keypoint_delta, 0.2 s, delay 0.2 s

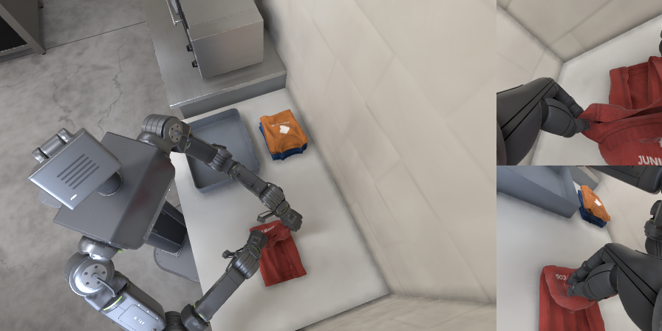R -30 1084 152, 1 100 0, 35 0 94, 0, tips 13 31 106, 19 42 106, 5 43 107, -10 38 102, -24 40 92. L 108 1085 202, 2 100 -1, -80 2 59, 0, tips 11 -32 105, 15 -42 105, 2 -42 106, -11 -38 102, -23 -40 92. Base. Camera 1208, -5 92 40, 100 5 0

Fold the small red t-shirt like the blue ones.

R519523440499500499499500499t502530487i497485493m500490495r500500500 L514523446506501496504499494t504475489i502513494m502507496r500500500l500499500 B500500500
